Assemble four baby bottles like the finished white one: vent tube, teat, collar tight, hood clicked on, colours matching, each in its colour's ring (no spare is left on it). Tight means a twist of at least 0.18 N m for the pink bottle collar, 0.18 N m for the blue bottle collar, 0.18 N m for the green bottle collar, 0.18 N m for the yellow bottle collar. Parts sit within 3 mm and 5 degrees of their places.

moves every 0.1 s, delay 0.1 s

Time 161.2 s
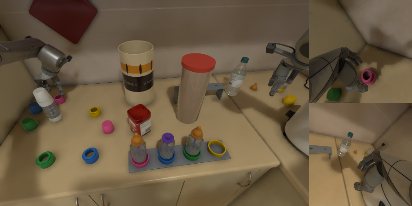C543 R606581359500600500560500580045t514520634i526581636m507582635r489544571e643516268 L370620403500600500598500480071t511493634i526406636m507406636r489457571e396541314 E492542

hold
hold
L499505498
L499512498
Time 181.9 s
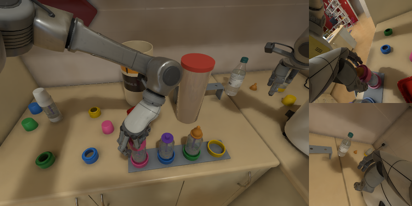C543 R605581359500600500560500580045t514520634i526581636m507582635r489544571e642516269 L484603318499600500549500587065t512490634i526409635m507408635r489456571e428517319 E492542

L500500499500448499500
L500500499500448499500
L499500500500447499500
L499499500500447499500
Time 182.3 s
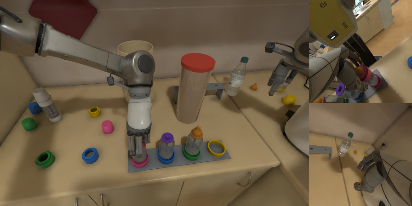C543 R605581359500600500560500580045t514520634i526581636m507582635r489544571e642516269 L485604318498600500473500596065t512490634i526409635m507408635r489456571e411518315 E492542

L499499500501448498500e458492480
L499499500501448498500
L499499500501447499500t500499500
L499499501501453499500t501496500i500504500m500504500
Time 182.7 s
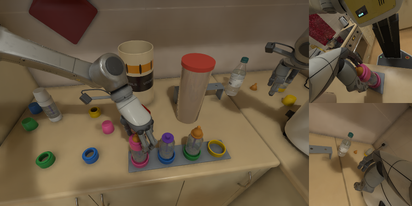C543 R606581359500600500560500580045t514520634i526581636m507582635r489544571e642516269 L485604318498600500412499548065t512490634i526409635m507408635r489456571e396512306 E492542

L500499500501462498500t501495500i500505500m500505500
L500499500501476498500t501495500i500505500
L499498500501490499500t501496500i500505500m500505500
Lt501496500i500505500m500504500
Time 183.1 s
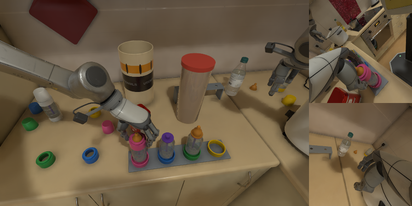C543 R606581359500600500560500580045t514520634i526581636m507582635r489544571e642516269 L485603319500600500401500512054t513484634i526415635m507414635r489456571e393506301 E492542

Lt501496500i500505500m500504500
Lt500501500i499500500m500504500
Lt500494500i499503500m500502500
L499501499500502500500t501480497i499510498m500508498r500500497
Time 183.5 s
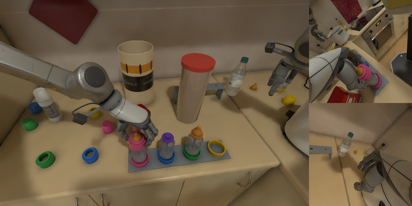C543 R606581359500600500560500580045t514520634i526581636m507582635r489544571e642516269 L485603319500600500401500512051t513484634i525416636m507417635r489456571e392506301 E492542

L499504499500504500500t503467492i499516497m500513496
L499506499500509500500t503466491i499518496m500515495r500500497
L499507499500515500500t503465490i498519496m499517495r500500497
L499507499500523500500t503466491r500500497
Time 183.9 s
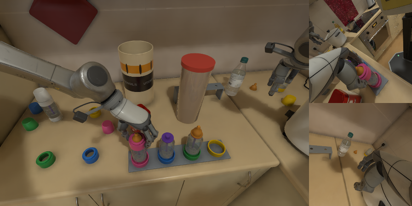C543 R606581360500600500560500580045t514520634i526581636m507582635r489544571e642516270 L485604319500600500403500526047t513481634i526418635m507418634r489456568e393510303 E492542

L499507499500532500500t503466491m499516496r500500497
L499507499500542500500t503465491r500499497
L499507499500550501500t503465491r500499497
L499507499499554501500t503465491r500499497e542514525
